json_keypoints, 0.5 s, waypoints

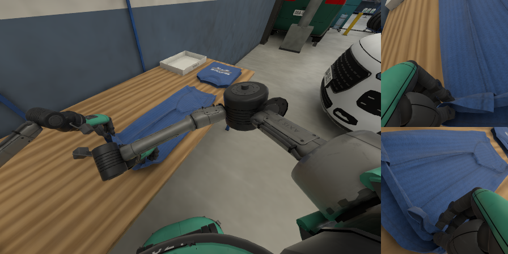R 394 77 58, 0 0 -100, 92 -40 0, 0, tips 17 40 124, 22 56 125, 3 54 124, -12 52 122, -28 53 109. L 548 217 60, 0 0 -100, -83 56 0, 0, tips 14 -38 125, 22 -53 126, 1 -52 125, -13 -47 122, -27 -49 109. Base. Head -15 42. Camera 128 -22 509, 64 -19 -75, -26 -97 3
{"right": {"points": [394.4, 76.9, 177.9, 384.9, 80.7, 57.9, 403.2, 72.8, 57.9], "thumb": [16.8, 40.3, 124.0], "index": [22.0, 55.9, 124.5], "middle": [3.0, 54.3, 123.7], "ring": [-12.4, 51.8, 121.7], "little": [-27.8, 53.1, 109.3]}, "left": {"points": [548.1, 217.5, 179.7, 539.9, 223.0, 59.7, 556.5, 211.9, 59.7], "thumb": [14.1, -38.5, 125.3], "index": [22.1, -52.8, 126.3], "middle": [1.1, -52.0, 125.2], "ring": [-12.7, -47.4, 121.9], "little": [-27.1, -49.0, 109.3]}, "base": [0.0, 0.0, 0.000], "head": [-0.263, 0.734]}

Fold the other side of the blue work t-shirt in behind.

{"right": {"points": [371.9, 96.8, 143.6, 369.4, 98.6, 23.2, 387.8, 90.7, 24.4], "thumb": [21.3, 79.4, 100.0], "index": [19.5, 35.8, 114.7], "middle": [4.3, 44.7, 119.2], "ring": [-12.3, 51.7, 121.3], "little": [-27.7, 52.6, 109.2]}, "left": {"points": [527.2, 238.4, 146.2, 524.3, 240.8, 25.8, 540.9, 229.7, 26.9], "thumb": [20.9, -84.4, 97.8], "index": [18.0, -26.8, 113.1], "middle": [4.6, -40.6, 119.1], "ring": [-12.6, -47.2, 121.7], "little": [-27.1, -49.7, 109.3]}, "base": [0.1, -0.2, 0.000], "head": [-0.255, 0.742]}
